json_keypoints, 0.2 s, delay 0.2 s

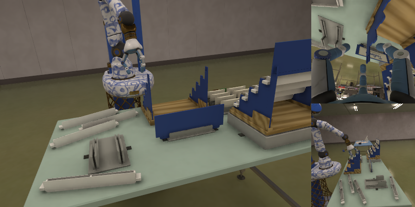R 418 41 277, 33 6 -94, 11 99 10, 72, tips 0 -44 146, 38 22 147, -38 22 147. Base. Camera 1435 -126 492, -91 22 -36, 26 96 -7
{"arm": {"points": [378.5, 33.7, 390.3, 413.2, -4.6, 272.7, 422.9, 86.2, 281.8], "thumb": [0.0, -44.0, 146.2], "index": [37.9, 21.9, 146.7], "middle": [-38.0, 21.9, 146.5]}, "base": [0.0, 0.0, 0.000]}

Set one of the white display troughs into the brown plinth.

{"arm": {"points": [352.3, -37.5, 344.9, 362.4, -79.3, 223.7, 401.6, 3.6, 233.5], "thumb": [0.0, -44.1, 146.2], "index": [38.2, 22.0, 146.8], "middle": [-38.3, 22.2, 146.6]}, "base": [-0.1, 0.1, 0.001]}
